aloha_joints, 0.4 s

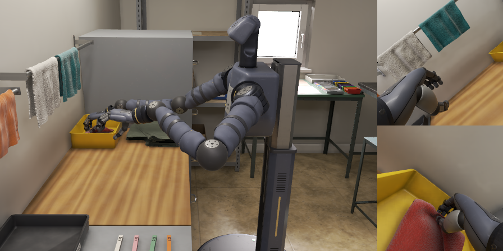R joints 53 21 -21 41 35 -31 -7, 808 -352 41, 38 0 -92, 92 0 38, 3, tips 14 44 121, 20 62 126, 3 63 126, -13 58 123, -28 56 109. L joints 58 59 -57 123 24 -53 58, 598 191 242, 55 -14 -83, -80 20 -56, 44, tips 15 -17 124, 21 -76 125, 4 -77 126, -13 -77 122, -28 -79 109. Torso joints 669. Base. Camera 330 1514 731, -2 -94 -33, -100 2 1
[1.019, 1.031, -1.001, 2.140, 0.422, -0.931, 1.007, 0.46, 0.015, -0.017, 0.124, 0.021, -0.076, 0.125, 0.004, -0.077, 0.126, -0.013, -0.077, 0.122, -0.028, -0.079, 0.109, 0.921, 0.374, -0.363, 0.710, 0.617, -0.543, -0.125, 0.03, 0.014, 0.044, 0.121, 0.020, 0.062, 0.126, 0.003, 0.063, 0.126, -0.013, 0.058, 0.123, -0.028, 0.056, 0.109, 0.669, 0.000, 0.000, 0.000]

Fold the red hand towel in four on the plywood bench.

[1.019, 1.030, -1.001, 2.139, 0.423, -0.931, 1.006, 0.46, 0.015, -0.018, 0.124, 0.021, -0.076, 0.125, 0.004, -0.077, 0.125, -0.013, -0.077, 0.122, -0.028, -0.079, 0.109, 0.930, 0.365, -0.364, 0.679, 0.629, -0.520, -0.143, 0.00, 0.019, 0.068, 0.109, 0.020, 0.042, 0.118, 0.004, 0.051, 0.121, -0.012, 0.050, 0.120, -0.028, 0.056, 0.109, 0.669, 0.000, 0.000, 0.000]
